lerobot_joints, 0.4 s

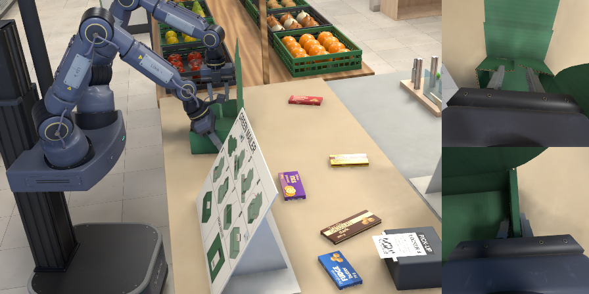R joints -27 40 -20 102 -25 20 28, 557 -117 26, 43 5 -90, 6 -100 -3, 18. L joints -30 42 -26 82 -3 63 104, 530 129 85, 0 0 -100, 100 6 0, 45. Torso joints 405. Base. Camera 797 -1678 859, -13 87 -47, 99 11 -9
{"right_j1.pos": -27.0, "right_j2.pos": 40.4, "right_j3.pos": -20.0, "right_j4.pos": 101.5, "right_j5.pos": -24.7, "right_j6.pos": 19.8, "right_j7.pos": 28.3, "right_grip.pos": 16, "left_j1.pos": -29.5, "left_j2.pos": 41.9, "left_j3.pos": -25.8, "left_j4.pos": 81.6, "left_j5.pos": -3.0, "left_j6.pos": 62.6, "left_j7.pos": 104.1, "left_grip.pos": 40, "t1.pos": 404.7, "forward.pos": 0.0, "left.pos": 0.0, "turn_left.pos": 0.0}

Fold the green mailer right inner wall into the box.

{"right_j1.pos": -26.5, "right_j2.pos": 41.6, "right_j3.pos": -19.9, "right_j4.pos": 101.3, "right_j5.pos": -24.9, "right_j6.pos": 18.7, "right_j7.pos": 28.2, "right_grip.pos": 7, "left_j1.pos": -29.3, "left_j2.pos": 42.4, "left_j3.pos": -25.7, "left_j4.pos": 82.0, "left_j5.pos": -2.9, "left_j6.pos": 61.9, "left_j7.pos": 104.0, "left_grip.pos": 41, "t1.pos": 403.3, "forward.pos": 0.1, "left.pos": 0.1, "turn_left.pos": 0.0}
